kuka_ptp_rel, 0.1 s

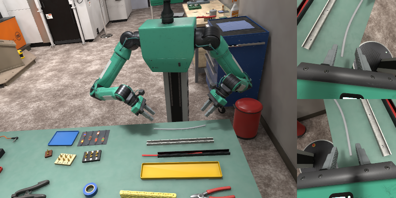R joints 29 35 -42 121 -105 78 -36, 443 -46 97, -6 68 -73, 100 8 0, 44. L joints -14 32 11 139 -112 89 -37, 375 240 96, 28 -61 -74, -90 -43 0, 44. Torso joints 694. Camera 1363 267 833, -80 -28 -54, -25 96 -12

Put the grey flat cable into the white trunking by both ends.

R: PTP_REL {A1 -0.02, A2 -0.41, A3 -0.73, A4 -0.51, A5 -0.88, A6 -0.09, A7 -0.22}
R: GRIP(24.0)
L: PTP_REL {A1 0.02, A2 -0.22, A3 -1.02, A4 -0.45, A5 -1.38, A6 -0.39, A7 -0.09}
L: GRIP(23.9)
